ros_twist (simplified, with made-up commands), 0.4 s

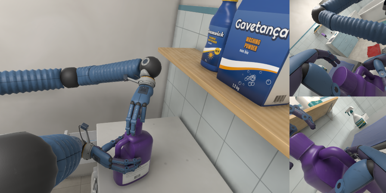R 762 7 153, 97 23 -2, 23 -97 -8, 116, tips 15 -27 139, 23 111 142, 6 111 142, -10 111 138. L 772 -3 273, -12 -23 -97, 43 87 -26, 97, tips 15 15 142, 23 -97 142, 6 -97 142, -9 -31 70. Camera 646 -496 675, 26 84 -48, 96 -25 8

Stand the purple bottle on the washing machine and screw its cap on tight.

right_twist: {linear: {x: -0.108, y: -0.065, z: 0.009}, angular: {x: 0.00, y: 0.00, z: 0.05}}
right_gripper: {position: 0.116}
right_thumb: {thumb_x: 0.000, thumb_y: 0.000, thumb_z: 0.000}
right_index: {index_x: 0.000, index_y: 0.000, index_z: 0.000}
right_middle: {middle_x: 0.000, middle_y: 0.000, middle_z: 0.000}
right_ring: {ring_x: 0.000, ring_y: 0.000, ring_z: 0.000}
left_twist: {linear: {x: -0.017, y: 0.012, z: 0.140}, angular: {x: 0.00, y: 0.00, z: 0.20}}
left_gripper: {position: 0.097}
left_thumb: {thumb_x: 0.000, thumb_y: 0.000, thumb_z: 0.000}
left_index: {index_x: 0.000, index_y: 0.000, index_z: 0.000}
left_middle: {middle_x: 0.000, middle_y: 0.000, middle_z: 0.000}
left_ring: {ring_x: 0.000, ring_y: 0.000, ring_z: 0.000}
